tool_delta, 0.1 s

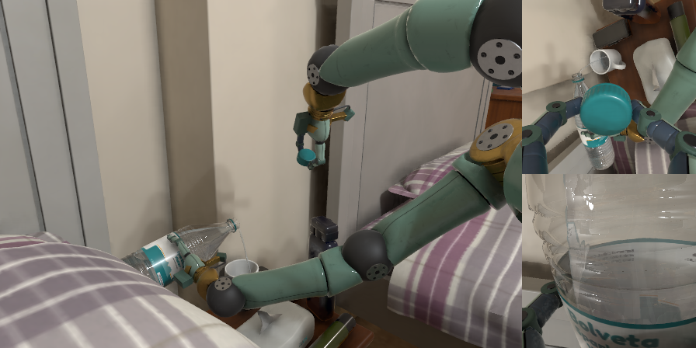R -175 400 711, -66 -10 74, 5 98 17, 78, tips 0 -28 98, 0 61 88. L 76 194 652, -12 87 48, 38 49 -79, 24, tips 0 16 95, 0 -19 96. Camera 605, 0 32 95, 100 0 0

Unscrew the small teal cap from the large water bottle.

R500497500500500502485t500534487i500421493 L500500500500500500485t500473484i500539472
